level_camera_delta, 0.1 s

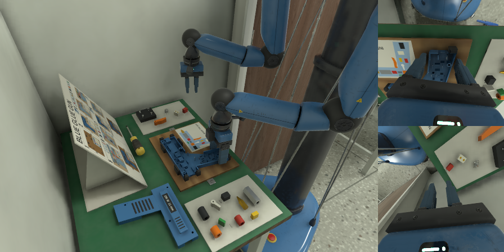R 7 541 945, 0 100 0, -99 0 -10, 27. L 98 619 623, 0 100 0, 31 0 -95, 70. Base. Camera 1432, -1 62 78, 100 1 0

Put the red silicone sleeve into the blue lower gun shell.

R500500500 L502468490500500501466 B500500500
